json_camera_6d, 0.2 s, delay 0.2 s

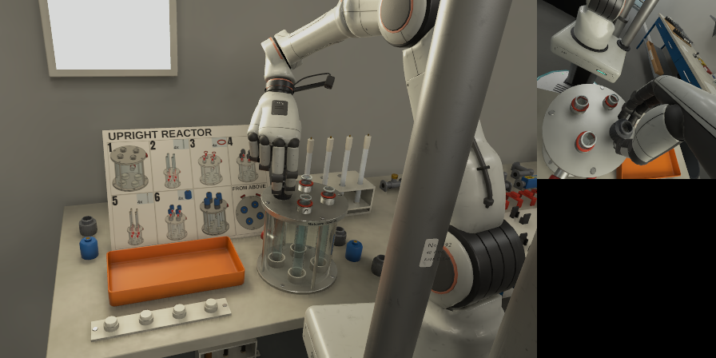R 32 8 978, -5 91 42, -5 42 -91, 33, tips 21 39 176, 34 94 178, 8 93 178, -14 60 80, -31 59 72. Base. Camera 642, 7 -90 -42
{"arm": {"position": [0.032, 0.008, 0.978], "rotation": [0.997, 0.067, -0.026, -0.051, 0.418, -0.907], "gripper": 0.033, "thumb": [0.021, 0.039, 0.176], "index": [0.034, 0.094, 0.178], "middle": [0.008, 0.093, 0.178], "ring": [-0.014, 0.060, 0.080], "little": [-0.031, 0.059, 0.072]}, "base": [0.000, 0.000, 0.000]}

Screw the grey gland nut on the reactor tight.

{"arm": {"position": [0.033, 0.009, 0.979], "rotation": [0.993, 0.102, -0.063, -0.100, 0.413, -0.905], "gripper": 0.018, "thumb": [0.025, 0.063, 0.170], "index": [0.032, 0.082, 0.175], "middle": [0.008, 0.082, 0.174], "ring": [-0.014, 0.061, 0.079], "little": [-0.031, 0.060, 0.072]}, "base": [0.000, 0.000, 0.000]}
